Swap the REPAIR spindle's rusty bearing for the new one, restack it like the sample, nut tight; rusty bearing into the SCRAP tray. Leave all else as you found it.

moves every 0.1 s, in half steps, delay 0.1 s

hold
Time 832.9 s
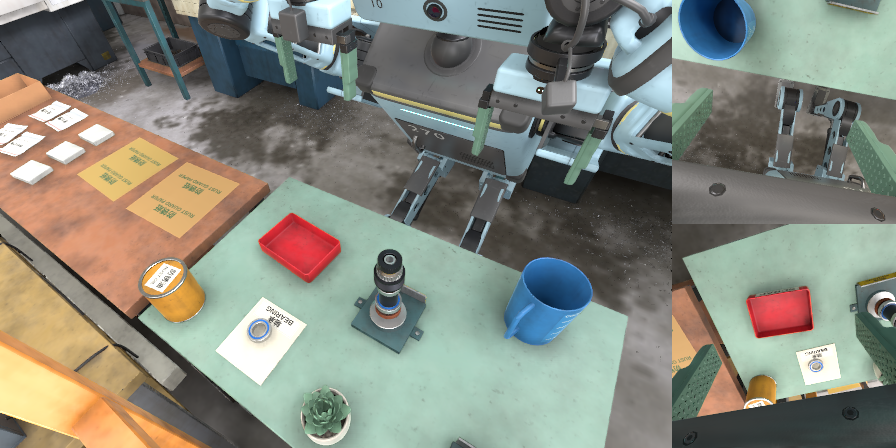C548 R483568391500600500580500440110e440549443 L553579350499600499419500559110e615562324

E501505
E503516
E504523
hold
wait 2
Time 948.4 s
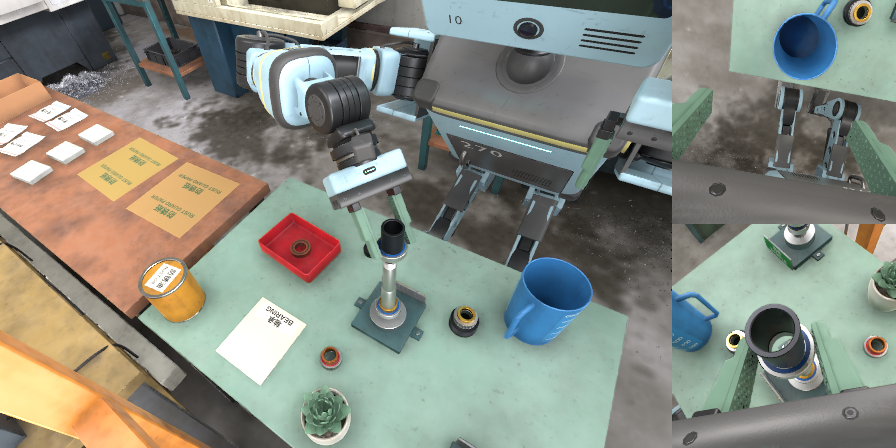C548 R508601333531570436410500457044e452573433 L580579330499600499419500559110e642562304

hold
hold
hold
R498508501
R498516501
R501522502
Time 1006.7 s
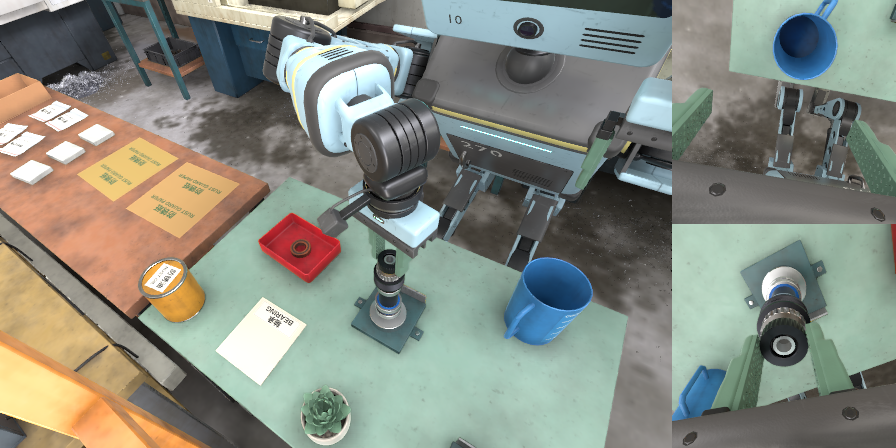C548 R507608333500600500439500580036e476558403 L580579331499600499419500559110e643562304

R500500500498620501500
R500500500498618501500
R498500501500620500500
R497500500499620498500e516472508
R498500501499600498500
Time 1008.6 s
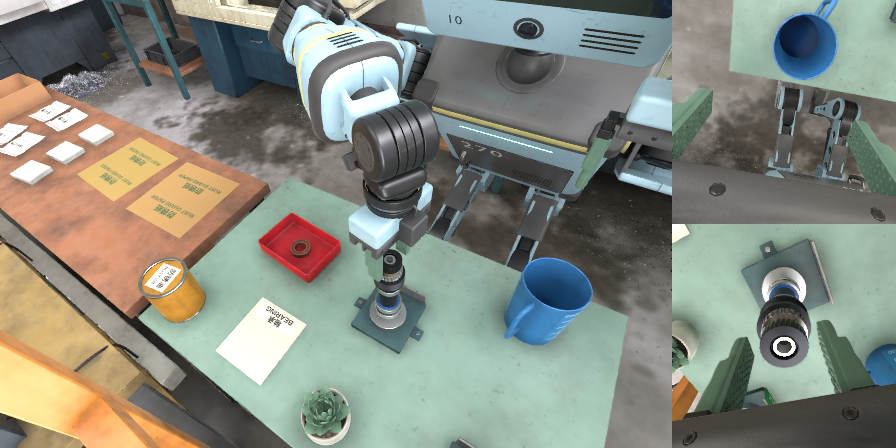C548 R507609334500600500570500571053e481549405 L580579331499600499419500559110e643562304

R500472500e496504501
R501454502e492510499
R494444509500500500527e489506505
R487444526e486494522
R480452541
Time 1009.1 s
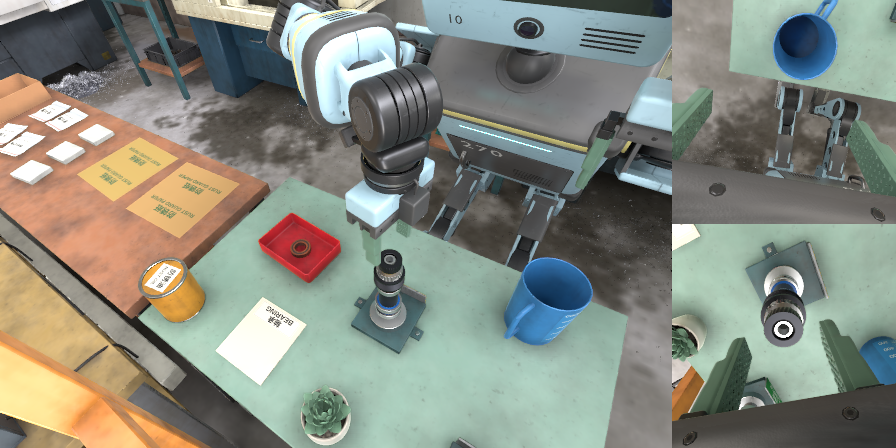C548 R506598335500600500570500571064e480550406 L580579330499600499419500559110e643561304

R477462551e470494544
R477474551e464506540
R482484537e475506527
R489492520
R496496508
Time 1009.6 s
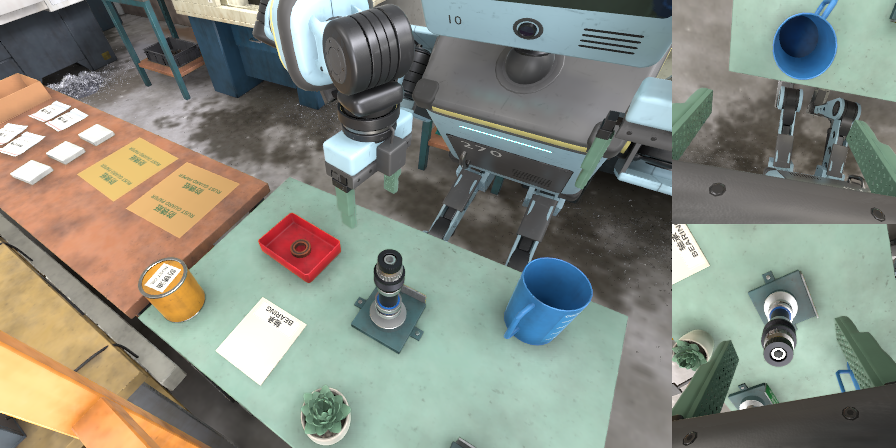C548 R501590346500600500570500571080e472549416 L580579331499600499419500559110e643562304

hold
hold
hold
hold
hold
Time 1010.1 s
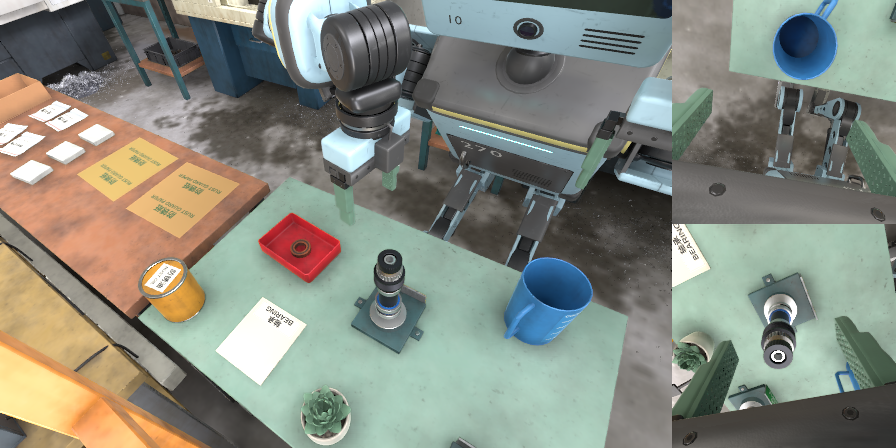C548 R501590347500600500570500571080e472549417 L580579331499600499419500559110e643562304

hold
hold
hold
hold
hold
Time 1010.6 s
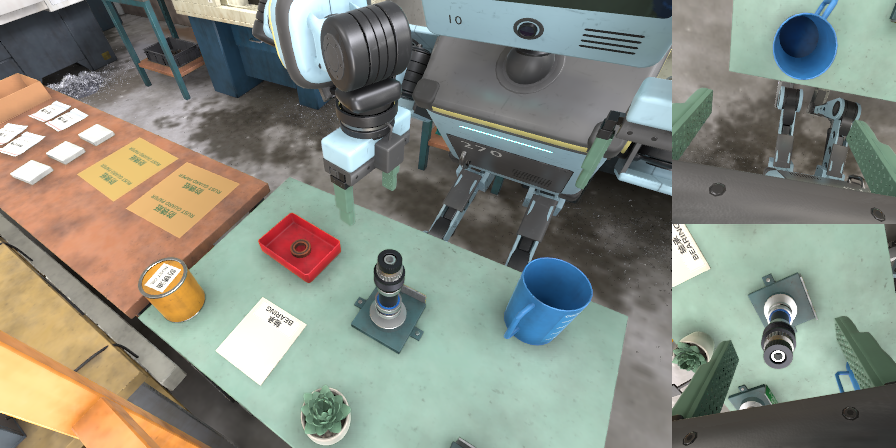C548 R501590347500600500570500571080e472549417 L580579331499600499419500559110e642562304

done
